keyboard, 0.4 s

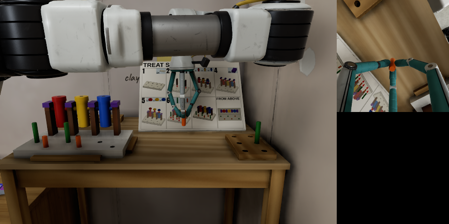R 49 190 728, 3 100 0, -91 3 -42, 9, tips 0 -12 198, 9 5 198, -9 5 199. Camera 287, 0 24 97, 100 1 0

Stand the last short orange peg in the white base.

> a70 r28 s17 l2 x9
